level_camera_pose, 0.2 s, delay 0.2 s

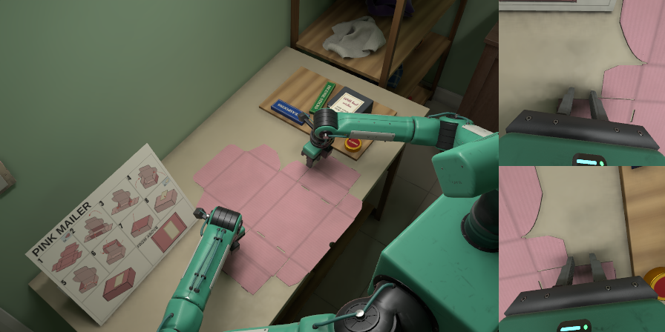R 139 1239 945, -11 99 10, 69 0 73, 30. L -146 1239 623, -11 99 12, 74 0 67, 30. Base. Camera 1253, -5 80 60, 100 6 0
R535810486489599510569500573030 L463810406489599512574500567030 B500500500

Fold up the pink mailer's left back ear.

R543812476491599510574500567030 L465811404491599510574500567030
